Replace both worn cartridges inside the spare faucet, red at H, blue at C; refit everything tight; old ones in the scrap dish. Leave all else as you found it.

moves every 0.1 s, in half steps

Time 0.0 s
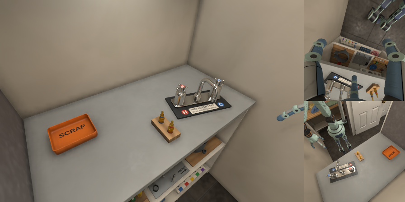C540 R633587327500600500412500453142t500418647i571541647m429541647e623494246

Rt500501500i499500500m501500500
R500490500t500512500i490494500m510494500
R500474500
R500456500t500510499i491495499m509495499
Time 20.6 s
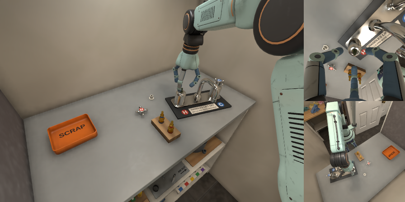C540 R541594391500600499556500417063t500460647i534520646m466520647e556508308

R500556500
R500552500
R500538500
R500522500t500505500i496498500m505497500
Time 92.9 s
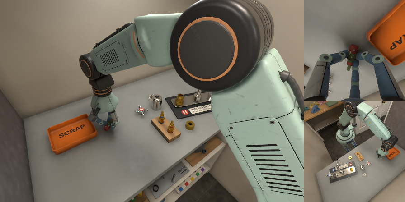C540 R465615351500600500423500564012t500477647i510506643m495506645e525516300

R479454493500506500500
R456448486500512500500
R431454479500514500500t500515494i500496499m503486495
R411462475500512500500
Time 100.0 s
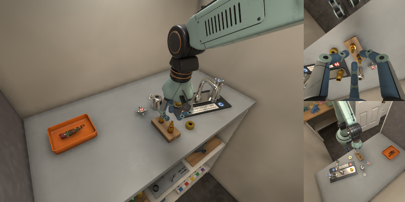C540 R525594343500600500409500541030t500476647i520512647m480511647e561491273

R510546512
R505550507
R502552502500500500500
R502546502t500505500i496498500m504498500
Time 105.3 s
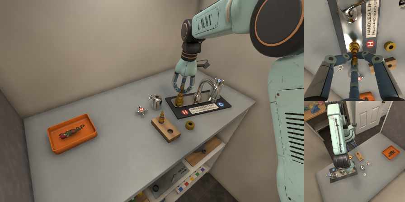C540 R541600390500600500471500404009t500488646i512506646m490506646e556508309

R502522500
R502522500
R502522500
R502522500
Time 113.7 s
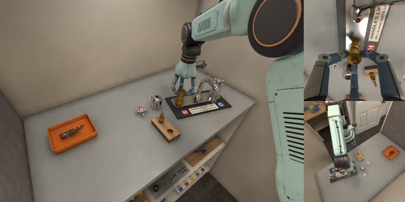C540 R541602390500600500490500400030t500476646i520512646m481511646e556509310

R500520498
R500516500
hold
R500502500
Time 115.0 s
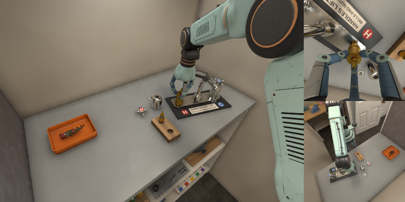C540 R541605390500600501409500459030t500476646i520511646m480511646e556510311

R500502498500612500500
R500502498500612502500
R500502498500610502500
R500502498498610500500
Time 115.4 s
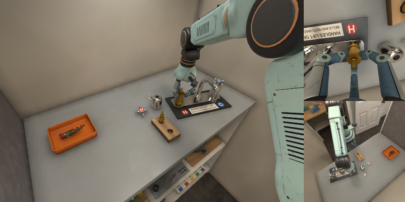C540 R541605390500600501408500540030t500476646i520512646m480511646e556509310

R500502498498610500500
R500502498500610500500
R500502498500610500500
R498502498500610502500
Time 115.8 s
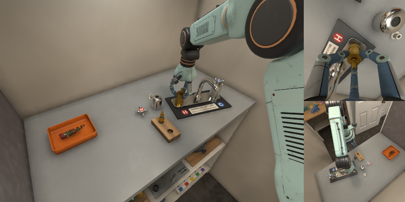C540 R541606390501600500468500595030t500476646i519512646m480511646e556510311

R498502498500612502500
R498502498500610500500i483488490
R498502498498610500500
R498502500498612500500
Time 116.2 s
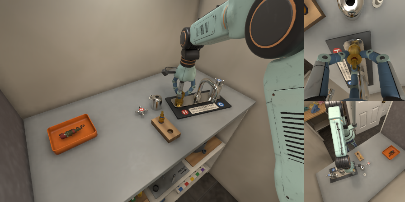C540 R541606390501600500538500592030t500477645i520512646m480512646e556510311

R498502500500612500500
R498502500500610500500
R498502500500610500500
R498502500500610500500
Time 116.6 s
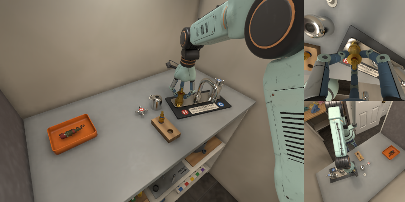C540 R541606390500600499594500533030t500477645i520512646m480512646e556510311

R498502500500610500500
R498502500500610500500
R498502500500610500500
R498502500500610500500
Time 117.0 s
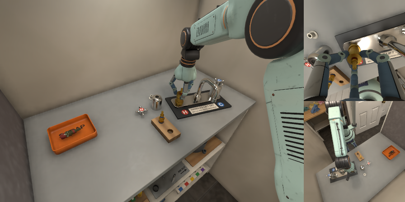C540 R541606390500600499583500445030t500477645i520512646m480512646e556510311

R500502500500606500500
R500502500500588500500
R500502500500562500500t500511495i486491493m514491493
R500502500500530500500t500504498i495497498m505497498
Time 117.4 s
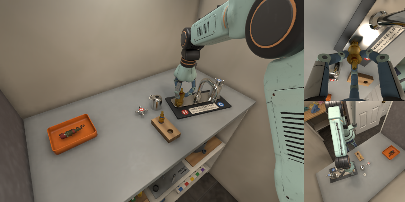C540 R541606390500600500540500408031t500476646i521512646m480512646e556510311

R500502500500498500500t500499500i501501500m499500500
R500502502500452500500t500497500i503502500m497502500
R500502502500414500500t500497500i503502500m497502500
R500502500500398500500
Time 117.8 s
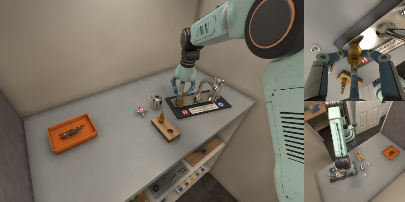C540 R541606390500600499574500433038t500473646i524514646m477513646e556510311

R500500500500394500500m497502500
R500500500502394500500t500499500i501501500
R500500500502394500500m498501500
R500498500500394500500t500498501i501501501
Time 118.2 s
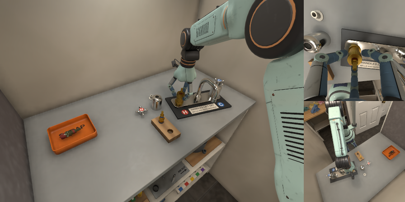C540 R541606390500600500600500506041t500472646i525515646m475515646e556510311

R500500500500394500500m499500500
R500500500500394500500
R500500500500394500500
R500500500500396500500
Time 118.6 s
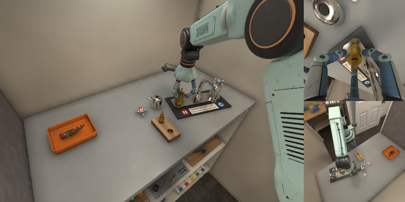C540 R541606390500600500566500575043t500470647i526515647m474515646e556510311

R500500500500394500500
R500500500500394500500
R500500500500396500500
R500500500500394500500
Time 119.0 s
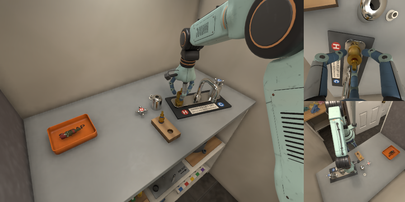C540 R541606390500600500493500600043t500470647i526515647m474515646e556510311

R500500500500394500500
R500500500500394500500
R500500500500394500500
R500500500500394500500
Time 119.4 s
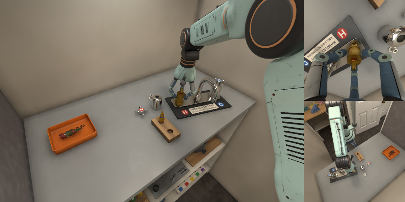C540 R541606390500600500423500564043t500470647i526515647m474515646e556510311

R500500500500396500500
R500500500500396500500
R500500500500396500500
R500500500502396500500
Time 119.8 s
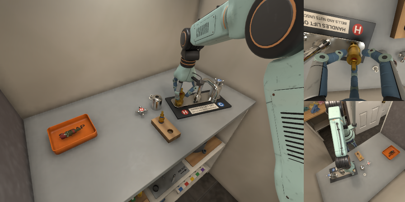C540 R541606390500600500400500491043t500470647i526515647m474515646e556510311

R500500500502398500500t500505500i495497500m504498500
R500500500500422500500
R500500500500450500500t500505500i495497500m504498500
R500500500500476500500t500501500i495497500m504498500
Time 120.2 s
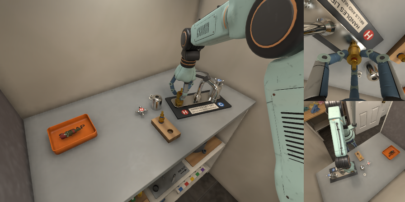C540 R541606390499600500417500443035t500474647i521513647m478513646e556510311

Rt500499500i499499500m504498500
Rt500504499i496497498m503498499
Rt500511496i489493494m510494495
R500500500500504498500t500514495i484490492m514492493
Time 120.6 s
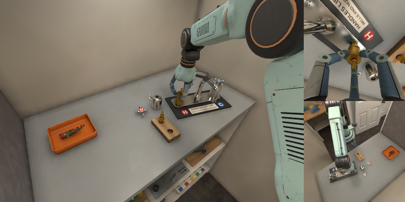C540 R541606390500600500418500443032t500475647i520512647m480512646e556510311

R500500500500522500500t500512495
R500500500500546500500i485491493
R500500500500576500500
R500500500500598500500
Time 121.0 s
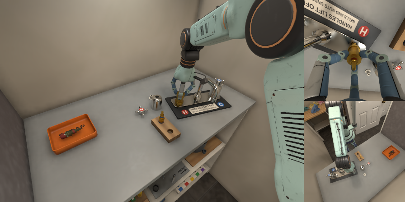C540 R541606390500600501402500482031t500476646i520512646m480512646e556510311

R500500500500606500500t500512495i484491492m514491493
R500500500500610500500t500514495i482490491m516490492
R500500498500610500500t500515493i480488489m518489490
R500500498500610500500t500516493m519488490
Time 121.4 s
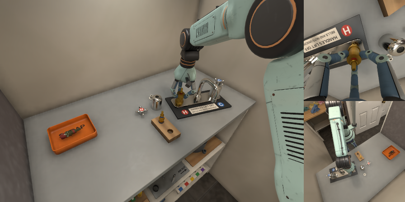C540 R541606390501600501420500559030t500476646i519512646m480512646e555510311

R500500500500608500500
R500498498500610502500
R500498498500610502500
R500500498500610500500
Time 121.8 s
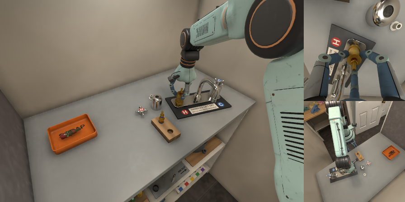C540 R541606390500600500489500599030t500476646i519513646m480512646e556510311

R500500498498610500500
R500498498500610500500
R498500498500610500500
R498500498500610500500
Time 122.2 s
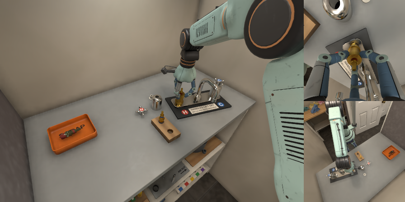C540 R541606390501600500565500576030t500477646i519513646m480513646e555510311

R498498498500610502500
R498498498500612500500
R498500498500612500500
R498500500500610500500
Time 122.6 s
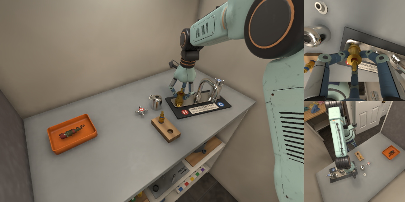C540 R541607390500600500600500503030t500477646i519513646m480512646e556510311

R498498500500608500500
R498500500500610500500
R498500500500612500500
R498498500500606500500
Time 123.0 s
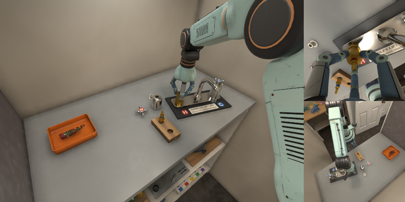C540 R541607390500600499570499429030t500476646i519512646m480512646e556510311

R498498500500586500500
R498500500502562500500t500512495i484491492m514491493
R498500500502530500500t500504499i494497498m505497498
R498498500500498500500t500499500i501500500m499500500
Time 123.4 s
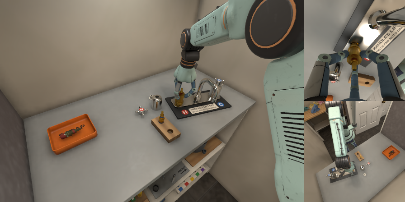C540 R541607390500600500540500408032t500476647i520513647m480513646e556510311

R500500500500452500500t500497500i502501500m497501500
R500500500500414500500t500496500i503502500m496502500
R500500500500398500500
R500500500500394500500i502501500
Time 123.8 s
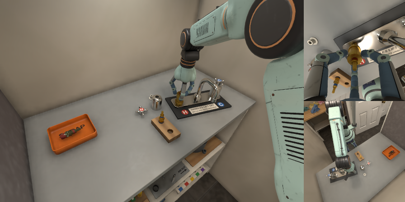C540 R541607390500600500586500449040t500472647i523515647m476514646e556510311

R500500500500394500500i503501500m498501500
R500500500500394500500t500499500
R500500500500396500500i502500500
R500500500500396500500
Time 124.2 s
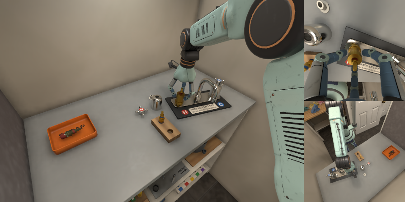C540 R541606390500600500597500526043t500471647i526516647m475515646e556510311

R500500500500394500500
R500500500500396500500
R500500500500394500500
R500500500500394500500
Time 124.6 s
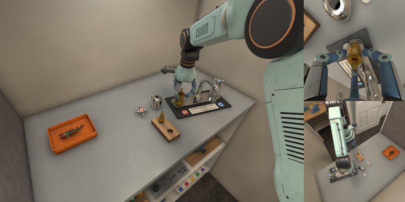C540 R541606390500600500549500587043t500470647i526515647m475515646e555510311

R500500500500394500500
R500500500500394500500
R500500500500394500500
R500500500500394500500
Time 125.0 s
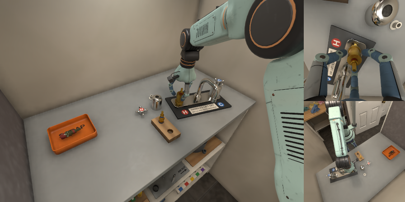C540 R541606390500600500473500596043t500470647i526515647m475515646e556510311

R500500500500396500500
R500500500500396500500
R500500500500396500500
R500500500500396498500
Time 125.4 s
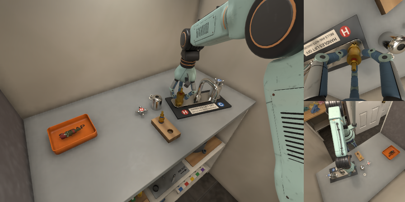C540 R541606390500600500413500549043t500470647i526515647m475515646e556510311

R500500500500394498500
R500500500500394500500
R500500500500394500500
R500500500500398500500t500505500i495497500m503497501
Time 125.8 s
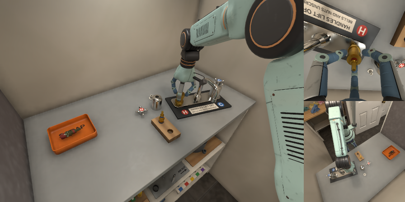C540 R541607390500600500404500472043t500471647i526515647m475515646e556510311

R500500500500422500500
R500500500500448500500t500505500i495497500m504497500
R500500500500474500500t500500499i495497500m505497500
Rt500499500i495497500m505497500
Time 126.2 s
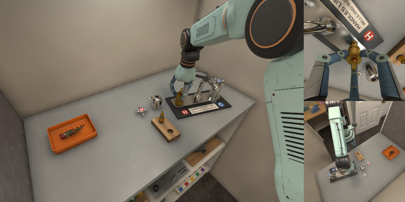C540 R541606390500600500418500442034t500474647i521512648m478512647e556510311

Rt500505499i495497498m505498498
Rt500512496i487492493m513493493
R500500500500504500500t500517493i480488488m520489489
R500500500500522500500t500517492i479488487m521489488
R500500500500546500500t500517493i479488488
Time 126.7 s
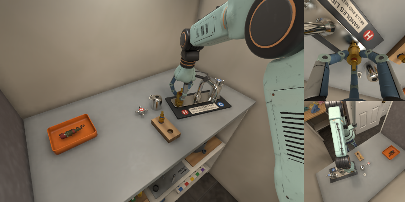C540 R541607390500600500415500448030t500476646i520511647m480511646e556510311

R500498500500576500500m520489489
R500498500500598500500i480489489
R500498500500608500500
R500498498500610500500
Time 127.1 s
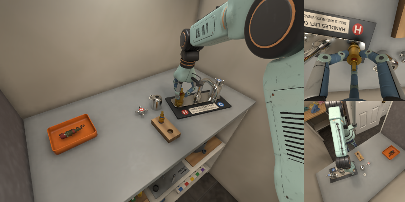C540 R541607390500600500401500512030t500476646i519512647m480511646e555510311

R500500498500610500500
R500500498500610500500
R500498500500610500500
R500498500500610500500
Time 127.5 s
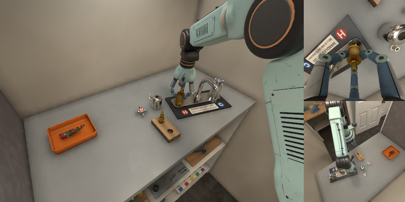C540 R541607390501600500442500581030t500477646i519512647m480511646e555510311

R500500498500610500500
R498498498500610500500
R498498500500610500500
R498500500500610500500
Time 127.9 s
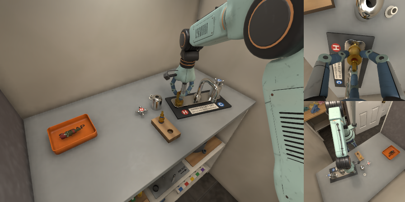C540 R541607390501600500520500598030t500477646i519512647m480512646e555510311

R500498500502610500500
R500498500500610500500
R498500500500612500500
R498500500500610500500
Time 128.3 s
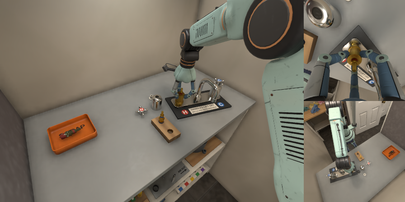C540 R541607390501600499586500551030t500477646i520512647m480512646e555510312

R500498500500610500500
R500498500500610500500m521489489
R500500500500610500500
R500500500500610500500
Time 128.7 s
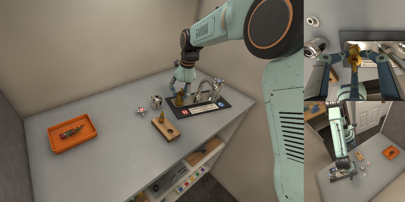C540 R541607390500600499596500472030t500477646i520512647m480512646e556510312

R500498500500610500500
R500498500500608500500i479489489m520489490
R500500500500586500500
R500498498500560500500t500512495i484492492m515491493
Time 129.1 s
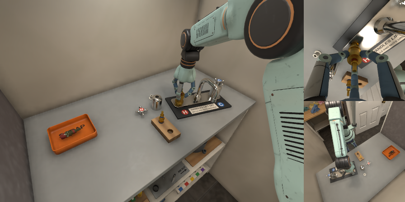C540 R541607390499600500551500414030t500477646i520513647m480512646e556510311

R498498498500528500500t500504499i494497498m505497498
R498500500500498500500t500499500i501500500m499501500
R500500500500454500500t500497500i503501500m497502500
R500500500500414500500t500495500i504502500m496503500
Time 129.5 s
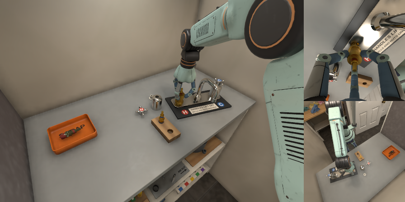C540 R541607390499600500552500415035t500475647i522514647m478513647e556510311

R500500500500396500500t500495500i505502500m496502500
R500500500500394500500
R500500500500394500500i502500500
R500500500500396500500
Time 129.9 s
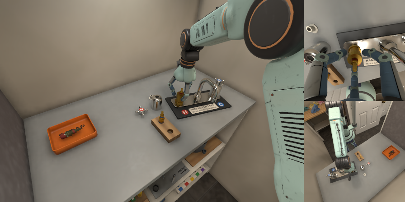C540 R541607390500600499597500477044t500470647i526516647m475515647e556510312

R500500500500394500500
R500500500500394500500
R500500500500396500500
R500500500500396500500
